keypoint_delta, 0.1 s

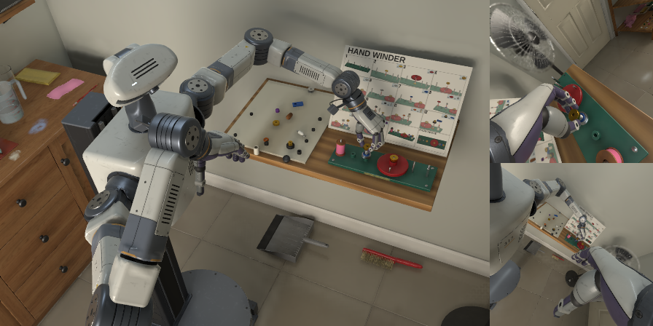R -127 728 722, -1 100 0, 53 0 85, 96, tips 15 -12 123, 21 106 124, 4 106 125, -13 107 122, -28 104 102. L 305 1107 1177, 0 100 1, -76 -1 65, 18, tips 15 -30 124, 25 -63 126, 6 -63 125, -10 -43 56, -22 -42 51. Base. Camera 1186, -6 70 71, 100 9 0

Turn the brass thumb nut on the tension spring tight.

R500500500 L500500499518500496483500505t501485496i498509497m500506498r500500500l501501501 B500500500
